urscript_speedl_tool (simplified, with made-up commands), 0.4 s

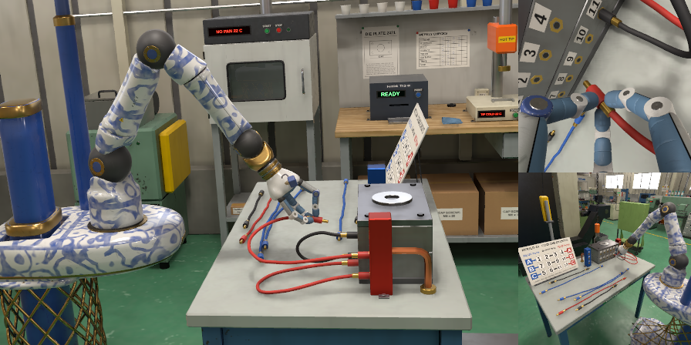R 96 572 1674, 59 80 -9, -79 60 11, 9, tips 0 -16 142, 11 3 143, -11 3 143. Base. Camera 1525, -2 26 97, 100 6 0

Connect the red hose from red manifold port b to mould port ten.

speedl(in_tool([0.073, -0.006, 0.042, 0.54, 0.02, 0.02]), a=5)
rq_move(239)
set_thumb([0.000, -0.003, 0.002])
set_index([0.000, 0.000, 0.000])
set_middle([0.000, -0.002, -0.002])
set_base([0.000, 0.000, 0.000])
